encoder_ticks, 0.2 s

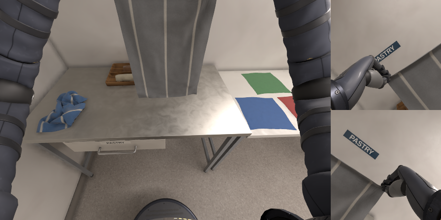R joints 86 34 -39 93 36 -73 32, 686 -196 1394, 69 8 -72, 71 9 70, 0, tips 13 42 124, 21 50 126, 2 47 126, -12 47 122, -27 49 109. L joints 89 26 -44 91 32 -74 37, 690 124 1393, 69 -11 -72, -71 11 -70, 0, tips 13 -39 124, 21 -49 125, 5 -49 126, -12 -47 122, -28 -49 109. Torso joints 729. Base. Head -3 49. Camera 128 -4 1438, 66 -3 -75, -5 -100 0
3028,2431,1606,3109,2454,1221,2410,0,13,42,124,21,50,126,2,47,126,-12,47,122,-27,49,109,3058,2346,1550,3085,2407,1209,2469,0,13,-39,124,21,-49,125,5,-49,126,-12,-47,122,-28,-49,109,729,0,0,2048,2014,2603

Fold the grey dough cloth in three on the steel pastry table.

3009,2444,1591,3119,2457,1230,2426,0,19,72,109,19,31,117,5,38,121,-12,47,122,-27,49,109,3037,2352,1543,3098,2400,1205,2477,0,19,-69,110,19,-31,117,5,-40,121,-12,-47,122,-28,-49,109,728,0,0,2048,2014,2603
